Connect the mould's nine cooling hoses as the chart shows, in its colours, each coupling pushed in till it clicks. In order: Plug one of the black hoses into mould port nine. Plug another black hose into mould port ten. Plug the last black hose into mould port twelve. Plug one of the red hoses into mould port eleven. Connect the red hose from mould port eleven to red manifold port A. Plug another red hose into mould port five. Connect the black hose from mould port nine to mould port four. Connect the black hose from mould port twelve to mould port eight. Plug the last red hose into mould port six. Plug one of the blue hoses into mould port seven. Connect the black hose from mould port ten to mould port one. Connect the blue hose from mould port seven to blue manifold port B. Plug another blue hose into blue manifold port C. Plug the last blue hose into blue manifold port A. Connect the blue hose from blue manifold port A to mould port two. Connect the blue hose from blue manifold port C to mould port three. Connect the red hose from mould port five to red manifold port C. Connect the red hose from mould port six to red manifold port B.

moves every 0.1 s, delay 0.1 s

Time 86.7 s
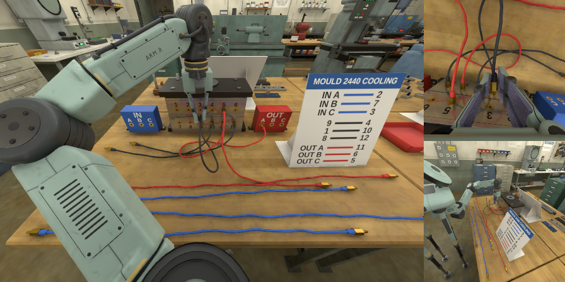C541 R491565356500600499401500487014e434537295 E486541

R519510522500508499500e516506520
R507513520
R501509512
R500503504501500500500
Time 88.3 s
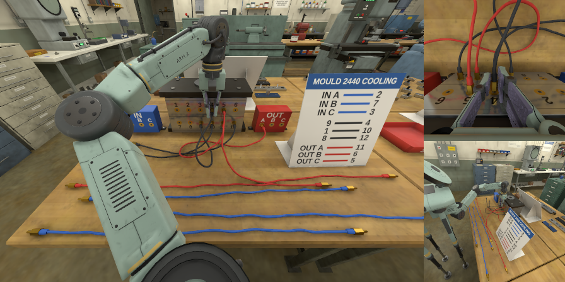C541 R499570371499600499400499500014e444540308 E486541

R500500511
R499501512
R499500509
hold
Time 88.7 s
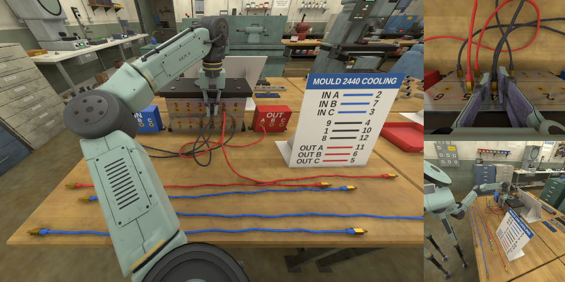C541 R500570373499600498400499499014e446540310 E486541

R499500505
R499500501
R499500500
R499500499
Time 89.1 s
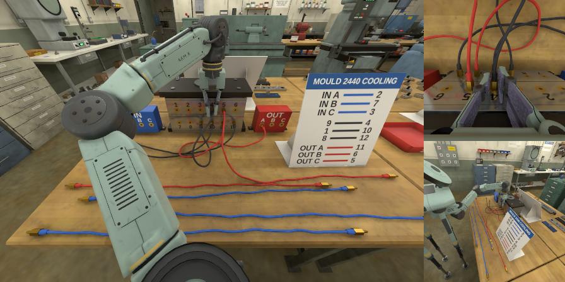C541 R499570373499600499400499499014e446540309 E486541

hold
hold
R500500499500500500512
hold
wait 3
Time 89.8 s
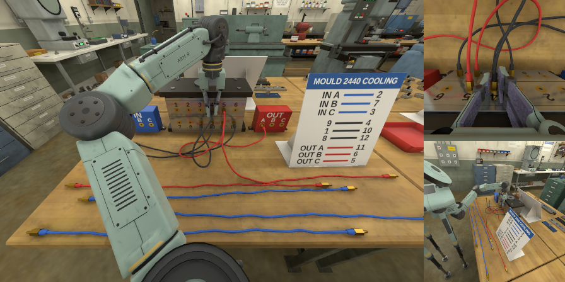C541 R500570373500600500400500499014e445541308 E486541

hold
hold
hold
R499495495e499494496
